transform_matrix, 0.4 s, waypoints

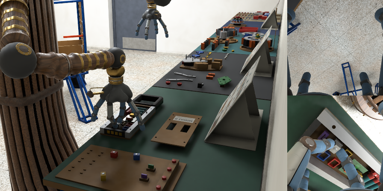R 450 -170 24, 0 -2 -100, 5 100 -2, 11, tips 0 -15 179, 115 0 177, 0 16 178, -116 0 177. L 250 868 215, 0 0 -100, 0 -100 0, 195, tips 0 110 179, 110 0 179, 0 -110 179, -110 0 179. Base. Camera 1000 -1324 619, -33 88 -35, 94 35 -1
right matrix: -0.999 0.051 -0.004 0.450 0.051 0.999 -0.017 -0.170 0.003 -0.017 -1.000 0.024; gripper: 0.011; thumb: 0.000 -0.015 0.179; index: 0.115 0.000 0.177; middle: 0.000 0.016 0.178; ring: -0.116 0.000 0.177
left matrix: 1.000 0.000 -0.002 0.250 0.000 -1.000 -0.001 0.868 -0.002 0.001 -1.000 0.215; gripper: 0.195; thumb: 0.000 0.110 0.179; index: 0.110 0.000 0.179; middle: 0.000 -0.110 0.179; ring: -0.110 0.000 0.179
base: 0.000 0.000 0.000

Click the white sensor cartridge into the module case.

right matrix: -0.999 0.051 -0.003 0.450 0.051 0.999 -0.018 -0.169 0.002 -0.018 -1.000 0.025; gripper: 0.014; thumb: 0.000 -0.017 0.178; ring: -0.116 0.000 0.176
left matrix: 1.000 0.000 -0.001 0.249 0.000 -1.000 0.000 0.868 -0.001 0.000 -1.000 0.216
